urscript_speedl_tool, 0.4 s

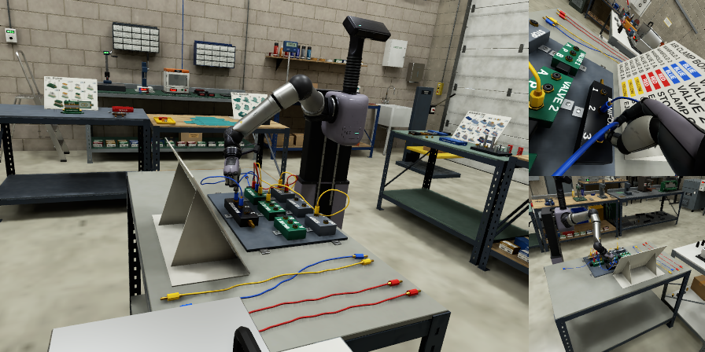R -64 419 1203, 16 99 -2, -13 0 -99, 0, tips 13 32 103, 14 46 104, 6 37 54, -8 34 49. Base. Camera 503, 2 29 96, 100 -8 0

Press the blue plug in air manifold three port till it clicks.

speedl(in_tool([-0.001, 0.000, -0.003, 0.00, -0.02, 0.00]), a=5)
rq_move(230)
set_thumb([-0.004, -0.068, 0.023])
set_index([-0.013, 0.073, 0.026])
set_middle([0.000, -0.003, 0.021])
set_ring([0.000, -0.006, 0.016])
set_base([0.000, 0.000, 0.000])
